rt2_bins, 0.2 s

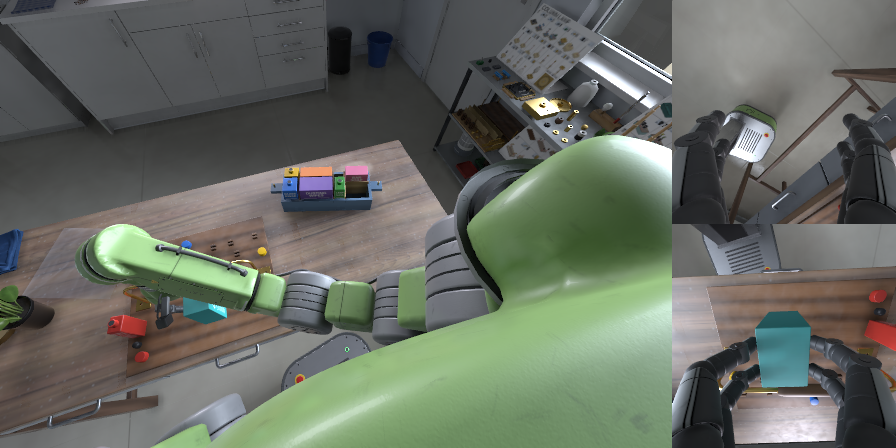R 389 179 168, 0 0 -100, 22 98 0, 52, tips 18 -34 146, 18 34 146, -18 34 147, -18 -34 147. L 64 598 124, 0 0 -100, 89 45 0, 126, tips 18 74 147, 18 -74 147, -18 -74 147, -18 74 147. Base. Head -30 60. Camera 90 -30 779, 43 -25 -87, -50 -87 0

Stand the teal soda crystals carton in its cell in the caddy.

0 128 128 152 128 128 128 180 128 128 128 128 128 128 128 128 128 128 128 128 128 128 128 128 128 128 0 128 128 128 128 128 128 128 128 128 128 128 128 128 128 128 128 128
